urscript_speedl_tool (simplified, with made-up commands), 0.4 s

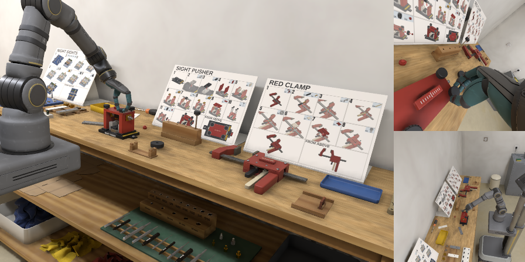R -266 305 1264, 0 100 0, 94 0 -34, 16, tips 11 25 104, 20 54 105, 5 52 105. Base. Camera 422, 2 28 96, 100 -7 0

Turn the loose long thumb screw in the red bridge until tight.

speedl(in_tool([0.000, 0.000, 0.000, 0.00, -0.01, 1.99]), a=5)
rq_move(253)
set_thumb([0.000, 0.000, 0.000])
set_index([0.000, 0.000, 0.000])
set_middle([0.000, 0.000, 0.000])
set_base([0.000, 0.000, 0.000])
